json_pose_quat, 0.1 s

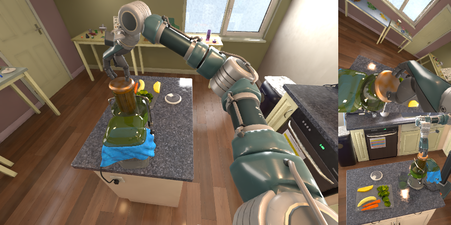R 637 -98 444, -1 -1 -100, 76 65 -1, 47, tips 15 16 124, 24 77 125, 6 78 125, -10 40 66, -22 39 59. Base. Head -28 45. Camera 127 -43 724, 62 -33 -71, -47 -88 0
{"arm": {"position": [0.637, -0.098, 0.444], "rotation": [0.001, -0.421, -0.907, 0.006], "gripper": 0.047, "thumb": [0.015, 0.016, 0.124], "index": [0.024, 0.077, 0.125], "middle": [0.006, 0.078, 0.125], "ring": [-0.010, 0.040, 0.066], "little": [-0.022, 0.039, 0.059]}, "base": [0.000, 0.000, 0.000], "head": [-0.493, 0.784]}

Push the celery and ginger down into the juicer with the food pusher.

{"arm": {"position": [0.637, -0.099, 0.439], "thumb": [0.014, 0.016, 0.124], "middle": [0.006, 0.077, 0.125], "little": [-0.021, 0.039, 0.059]}}
